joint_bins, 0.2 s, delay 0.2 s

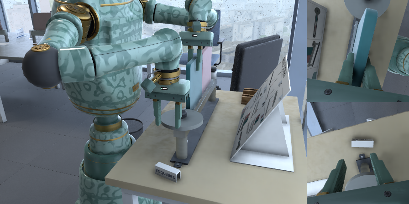R joints 71 69 -68 120 -136 114 102, 402 -327 200, -1 0 -100, -100 2 1, 46. L joints 85 13 -71 106 122 -116 -142, 402 -37 276, 0 -24 -97, -100 0 0, 16. Torso joints 329. Base. Camera 644 -1009 559, -35 85 -38, 93 37 -4

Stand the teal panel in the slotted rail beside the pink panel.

128 128 128 128 128 128 128 106 128 128 128 128 128 128 128 0 128 128 128 128
